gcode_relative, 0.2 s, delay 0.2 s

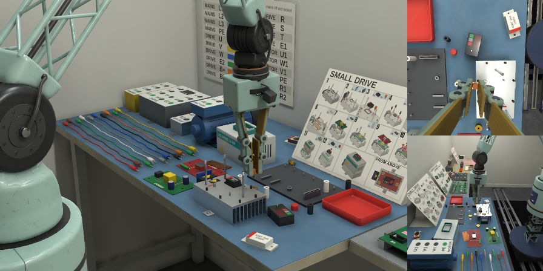R 699 169 115, 2 0 -100, -99 17 -2, 12. Base. Camera -235 -977 734, 53 78 -34, 82 -57 -3

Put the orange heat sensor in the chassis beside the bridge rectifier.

G91 G1 X-3.2 Y0.0 Z-3.1 A0.1 B0.0 C0.3 S8.2
